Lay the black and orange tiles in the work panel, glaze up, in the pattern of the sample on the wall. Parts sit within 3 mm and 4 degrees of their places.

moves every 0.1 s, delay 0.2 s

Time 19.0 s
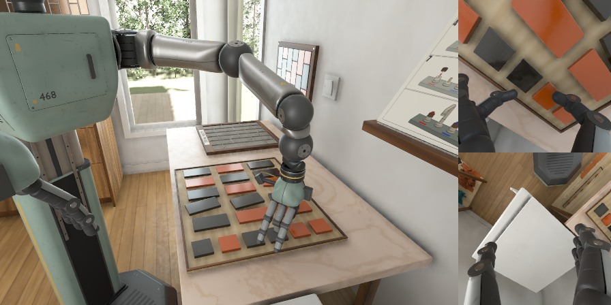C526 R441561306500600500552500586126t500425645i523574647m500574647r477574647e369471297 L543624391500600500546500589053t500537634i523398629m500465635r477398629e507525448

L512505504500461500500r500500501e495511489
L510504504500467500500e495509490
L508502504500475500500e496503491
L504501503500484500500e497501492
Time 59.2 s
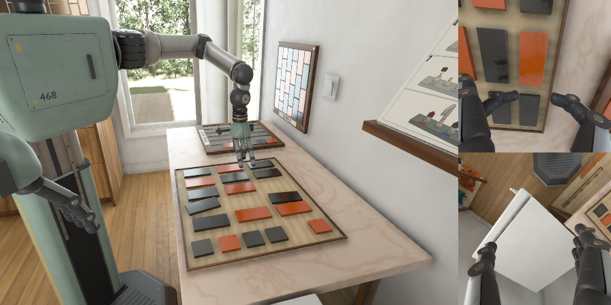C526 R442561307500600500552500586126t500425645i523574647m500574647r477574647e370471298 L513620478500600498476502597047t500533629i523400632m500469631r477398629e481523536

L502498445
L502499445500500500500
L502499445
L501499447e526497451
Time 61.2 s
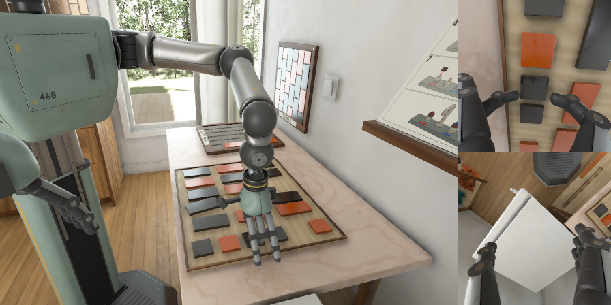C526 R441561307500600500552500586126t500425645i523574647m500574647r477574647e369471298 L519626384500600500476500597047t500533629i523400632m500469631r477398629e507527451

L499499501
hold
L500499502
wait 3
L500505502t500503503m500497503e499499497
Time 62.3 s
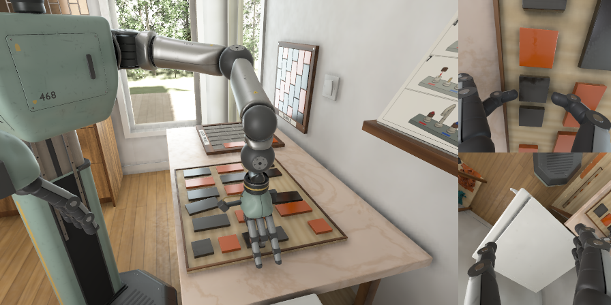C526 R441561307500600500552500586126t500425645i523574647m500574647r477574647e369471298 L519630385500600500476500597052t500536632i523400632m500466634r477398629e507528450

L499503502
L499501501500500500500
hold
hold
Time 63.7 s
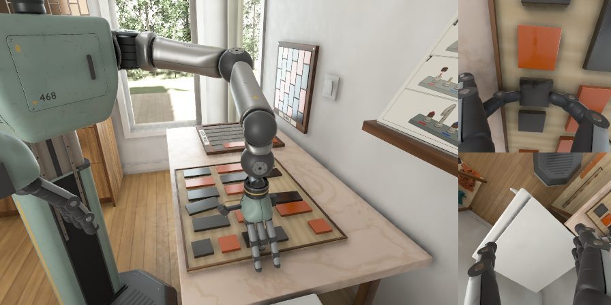C526 R441561307500600500552500586126t500425645i523574647m500574647r477574647e369471298 L519631385501600500476500597042t500532630i523405636m500472631r477403634e507529450

Li500506504m500507497
L500499502t500494497i500506504m500509497r500503502
L500493501t500493497m500510497r500503502
L499486501t500491497i500503502m500512496r500504502
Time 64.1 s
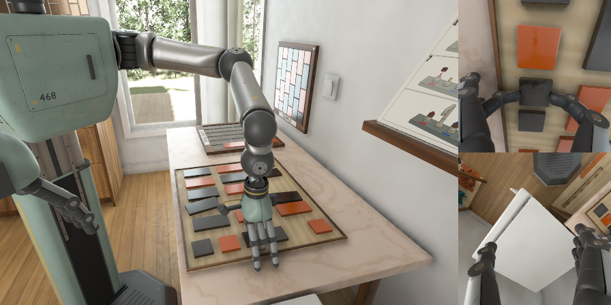C526 R441561307500600500552500586126t500425645i523574647m500574647r477574647e369471298 L519631385501600500476500597042t500531629i523412640m500471630r477410639e507529450

L498477504t500490497i500503501m500513496r500503502e502480502
L498473509t500490496i500503501m500514495r500503502e503476507
L496474521t500490496i500503501m500516494r500504502e504477520
L493482535t500490496i500503502r500503502e506478532
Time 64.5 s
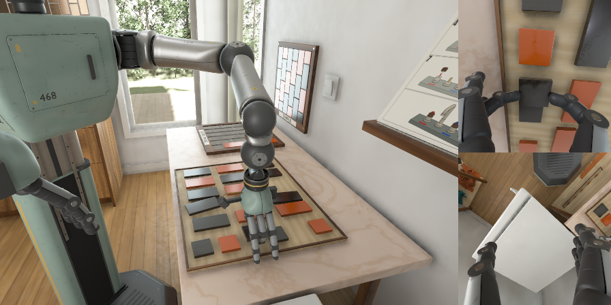C526 R441561307500600500552500586126t500425645i523574647m500574647r477574647e369470298 L519623386501600500476500597042t500531630i523416642m500471631r477413641e508522453

L491490547t500489496i500504502m500518493r500503501e505485543
L490496553i500504502r500503502e503493549
L489500556500500500500e500497552
L489499555t500489495i500502501r500504502
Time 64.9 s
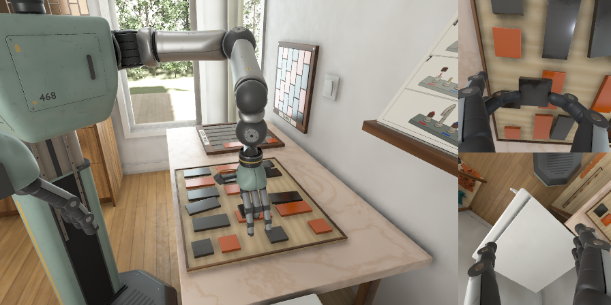C526 R441561307500600500552500586126t500425645i523574647m500574647r477574647e369471298 L515618404501600500476500597042t500531630i523420644m500471631r477417643e510516470

L489500554r500501500
L489500555
L489500554r500501500
L489499555499500500500
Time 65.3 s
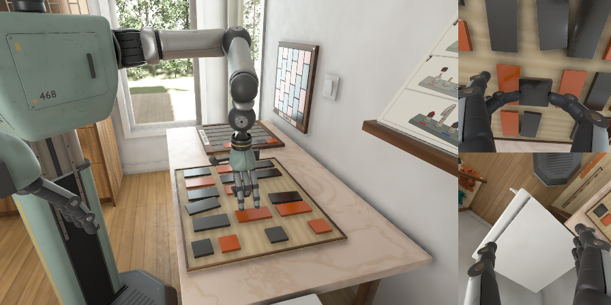C526 R441561307500600500552500586126t500425645i523574647m500574647r477574647e370470298 L511618428501600499476501597042t500531630i523422645m500471631r477420644e507515494

L489499554i500501500r500503501
L489500554
L489500555
L489499554
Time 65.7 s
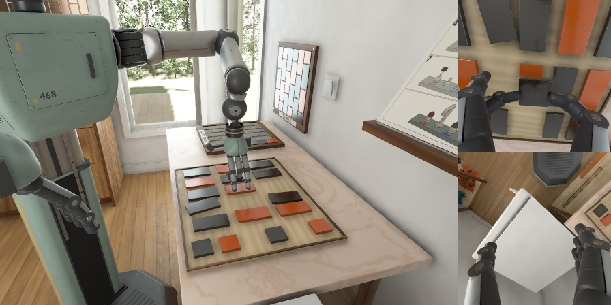C526 R441561307500600500552500586126t500425645i523574647m500574647r477574647e370470298 L506618451501600498476502597042t500531630i523423645m500471631r477422645e496517518

L488499555
L488499555
L488499554
L488500554500499500500e446512534
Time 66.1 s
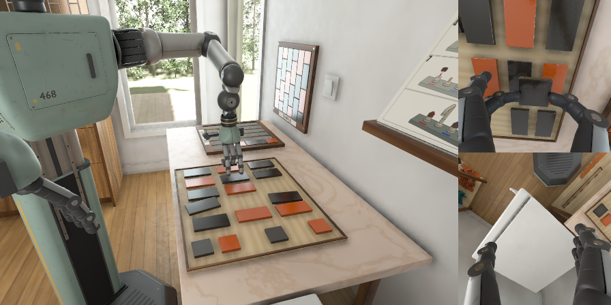C526 R442561307500600500552500586126t500425645i523574647m500574647r477574647e370470298 L501618475501600498476502597042t500531630i523423645m500471631r477422645e477521539

L488500554e447507529
L488500552500500500500e451498522
L488501554e454487518
Re502499501 L489502554500500500500e457484513
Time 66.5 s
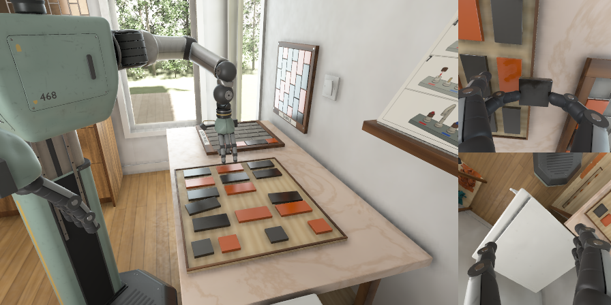C526 R442561307500600500552500586126t500425645i523574647m500574647r477574647e370471298 L496619498500600497476503597042t500531630i523423645m500471631r477422645e453523553

L489503551
L489505549
L491506540
L493506529
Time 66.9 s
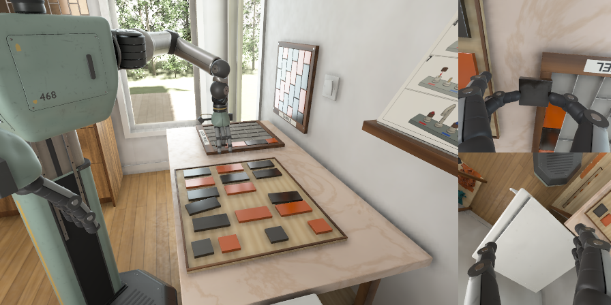C526 R442561307500600500552500586126t500425645i523574647m500574647r477574647e370470298 L492620520501600497476503597042t500531630i523423645m500471631r477422645e436518557

L496504516
L498502507
L499501502
hold
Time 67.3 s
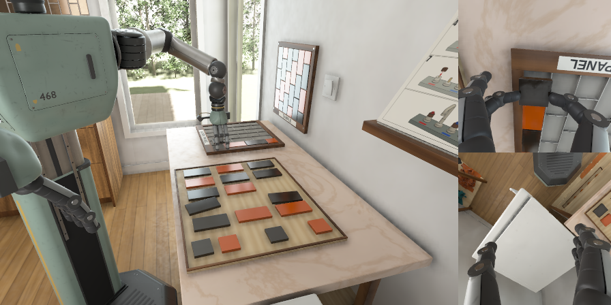C526 R442561307500600500552500586126t500425645i523574647m500574647r477574647e370470298 L490622529501600497476503597042t500531630i523423645m500471631r477422645e431517558

L498499500
hold
hold
hold
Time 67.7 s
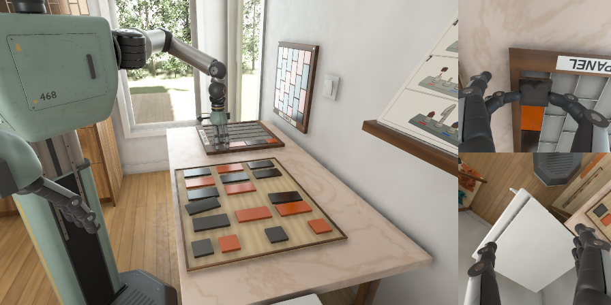C526 R442561307500600500552500586126t500425645i523574647m500574647r477574647e370470298 L490623529501600497476503597042t500531630i523423645m500471631r477422645e431517558

L499499499
L499499498
L499499498499500500500
hold
hold
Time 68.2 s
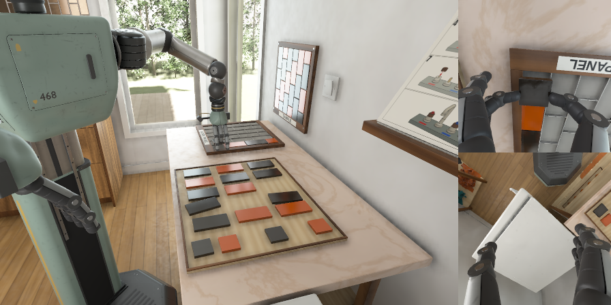C526 R442561307500600500552500586126t500425645i523574647m500574647r477574647e370470298 L490623529500600497476503597042t500531630i523423645m500471631r477422645e431517558

Li500495498r500493497
Li500490495r500490495
hold
Li500491495r500491494
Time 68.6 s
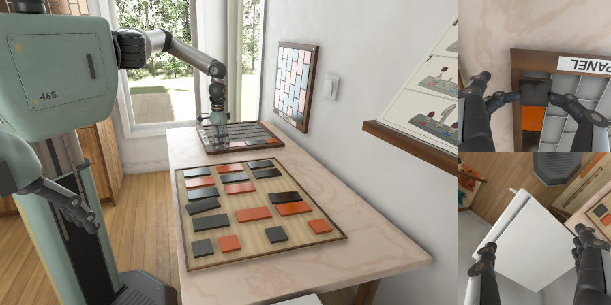C526 R442561307500600500552500586126t500425645i523574647m500574647r477574647e370470298 L490623529500600496476504597042t500531630i523419643m500471631r477417643e431517558

Li500491494r500491494
Li500491494r500491494
Li500491494r500491494
Li500492494r500492494
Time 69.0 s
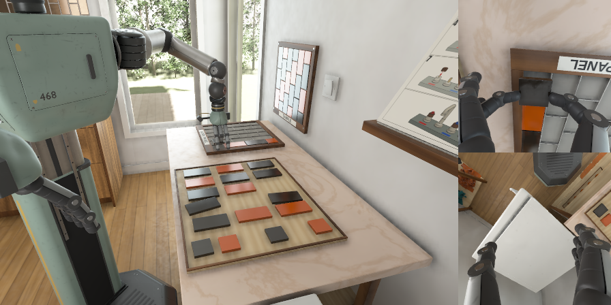C526 R442561307500600500552500586126t500425645i523574647m500574647r477574647e370470298 L490623529500600496476504597042t500531630i523408637m500471631r477407636e431517558

hold
hold
L498505500
L498510501501500500500
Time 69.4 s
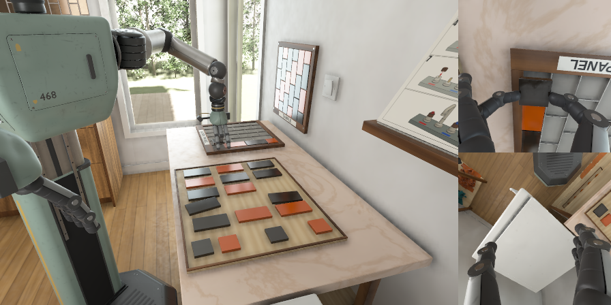C526 R442561307500600500552500586126t500425645i523574647m500574647r477574647e370470298 L490623529500600496476504597042t500531630i523400631m500471631r477400631e431517558

L498512501e504506500
L498510501e503504500
L499507500e503502500
L499505500
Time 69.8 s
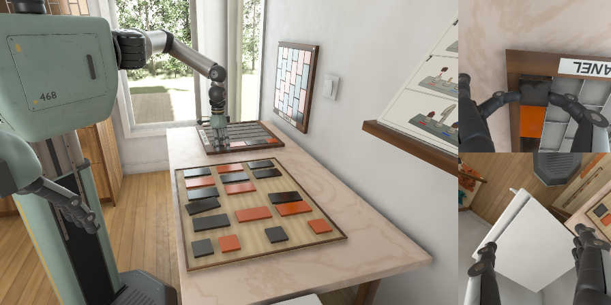C526 R442561307500600500552500586126t500425645i523574647m500574647r477574647e370470298 L490628529500600497476503597042t500531630i523400631m500471631r477399630e433518558

L499504500501500499500
hold
L498500499
hold
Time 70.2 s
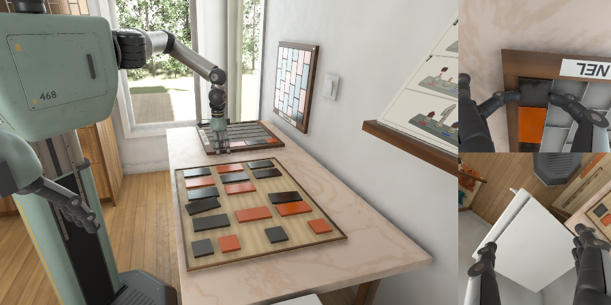C526 R442561307500600500552500586126t500425645i523574647m500574647r477574647e370470298 L490630529501600498476502597042t500531630i523400631m500471631r477399630e434518557

hold
hold
Lt500494498i500499499m500510497r500499499
Lt500500501i500501500m500501500r500501500
L499499500t500501500i500500501m500499500r500501500
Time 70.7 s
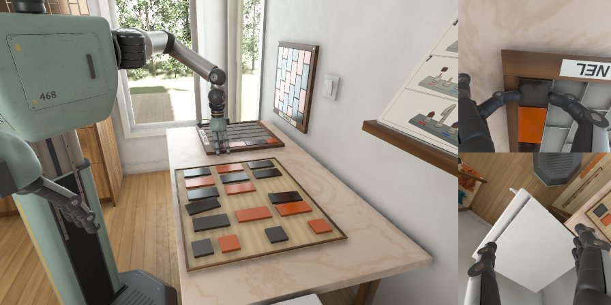C526 R442561307500600500552500586126t500425645i523574647m500574647r477574647e370470298 L490630529501600498476502597042t500531629i523400631m500471631r477399630e434518557

Li500500501r500500501
Lt500502500m500498500r500499500
Lt500502500i500500499m500498500
Lt500503500i500501500m500498500
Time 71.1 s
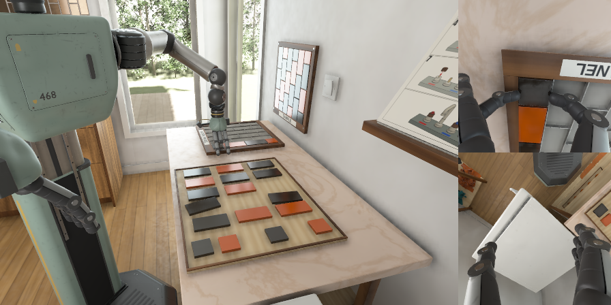C526 R442561307500600500552500586126t500425645i523574647m500574647r477574647e370470298 L490630529501600498476502597044t500531629i523399631m500470631r477399630e434518558

Lt500503500i500501500
L499496500t500503500i500502501
L499489500i500497497
L500482496t500501500i500494495r500499499
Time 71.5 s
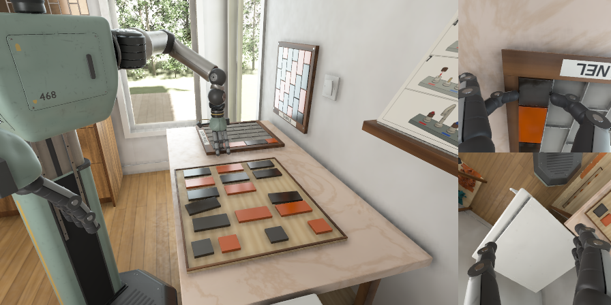C526 R442561307500600500552500586126t500425645i523574647m500574647r477574647e370470298 L490629529501600498476502597048t500534629i523405635m500468631r477399631e433518558

L501478490t500499500i500492493
L504480478m500501500
L508487465r500499499
L512493455i500498498e535508494
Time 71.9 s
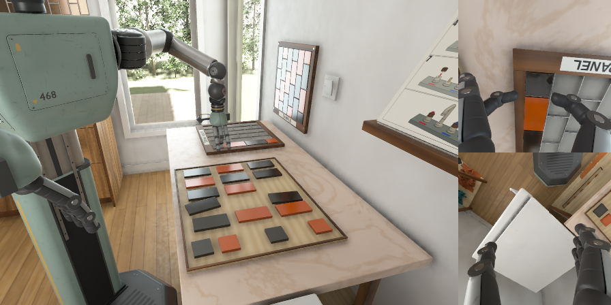C526 R441561307500600500552500586126t500425645i523574647m500574647r477574647e370470298 L491621525501600498476502597048t500534629i523402633m500468631r477398630e433517558

L513497450m500500499e542510491
L513499449
L512499449i500497498
L512499450
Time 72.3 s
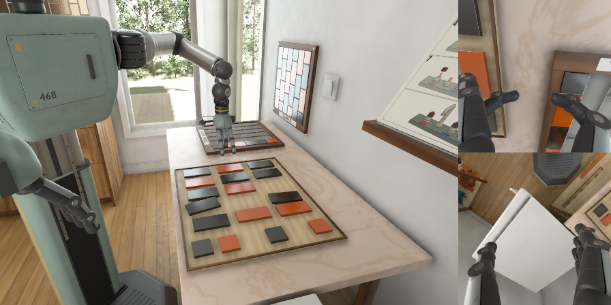C526 R442561307500600500552500586126t500425645i523574647m500574647r477574647e370470298 L497620504501600498476502597047t500534629i523403634m500469631r477398629e450520554

L512498449i500496497
L512499448i500496496
L512502448500500501500
L512505449i500497497
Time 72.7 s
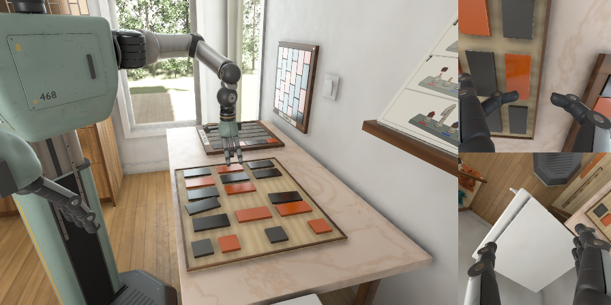C526 R442561307500600500552500586126t500425645i523574647m500574647r477574647e370470298 L503620482501600499476502597047t500533629i523400631m500469630r477398629e471522543

L513507449
L512509450
L511510453e535505455
L509508458
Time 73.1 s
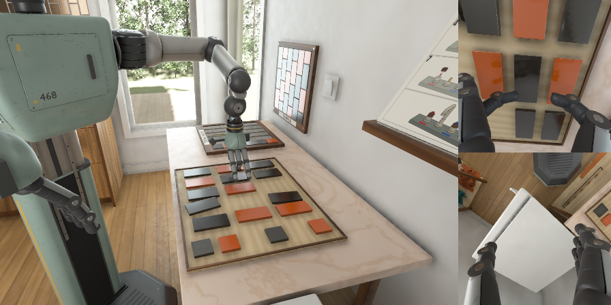C526 R442561307500600500552500586126t500425645i523574647m500574647r477574647e370470298 L509623461500600499476501597047t500533629i523400632m500469630r477398629e490525526

L508505467i500496496
L504503479
L502501489
L500499497
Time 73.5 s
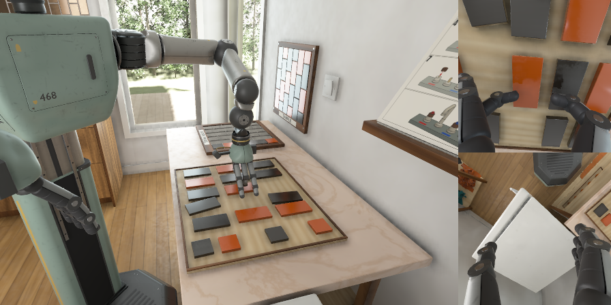C526 R442561307500600500552500586126t500425645i523574647m500574647r477574647e369470298 L513626446500600499476501597047t500533629i523400632m500469630r477398629e499526512

hold
L499499500
hold
L499500500501500500500
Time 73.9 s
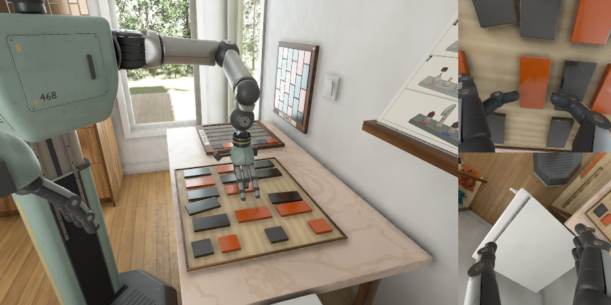C526 R441561307500600500552500586126t500425645i523574647m500574647r477574647e369470298 L513626445500600499476501597047t500533629i523400632m500469630r477398629e500527511

hold
hold
L499504500t500502503m500497504
L498510499500501500500
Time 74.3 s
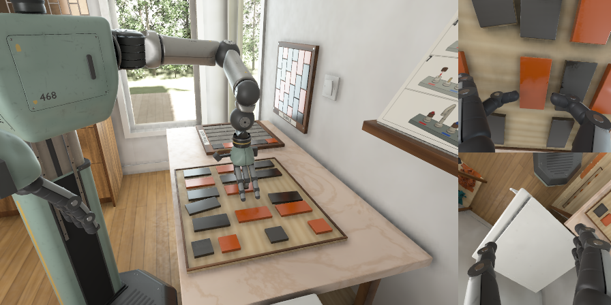C526 R442561307500600500552500586126t500425645i523574647m500574647r477574647e370470298 L513626445500600500476500597047t500533629i523400632m500469630r477398629e500527510

L498511498501501500500t500502502
L499508498
L499505499
L498503500
